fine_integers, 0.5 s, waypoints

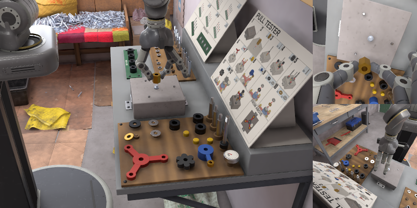R 494 -103 150, 0 -1 -100, 100 5 0, 20, tips 0 -24 175, 30 99 175, 0 20 178, -30 99 175. Camera 220 -1124 716, 22 81 -55, 97 -26 0
49379,-10285,15031,21628,22680,-83,2002,0,-2366,17536,3034,9928,17495,0,1966,17787,-3034,9925,17497

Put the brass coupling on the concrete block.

50788,-5229,15471,13409,28389,-41,539,0,-1053,17002,3034,9905,17507,0,-242,16889,-3034,9902,17510
